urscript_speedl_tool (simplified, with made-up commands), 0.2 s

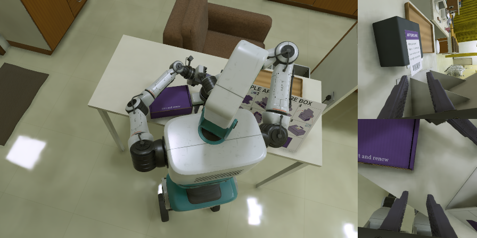R 160 1027 555, -2 100 10, 98 0 17, 39. L 271 1058 731, 91 40 -10, 40 -92 -4, 39. Base. Camera 1165, 4 90 44, 100 -5 0

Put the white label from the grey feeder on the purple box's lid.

right: speedl(in_tool([0.000, 0.000, 0.000, 0.00, 0.00, 0.00]), a=5)
right: rq_move(177)
left: speedl(in_tool([-0.001, -0.020, 0.101, -0.11, -0.01, -0.03]), a=5)
left: rq_move(176)
set_base([0.000, 0.000, 0.00])
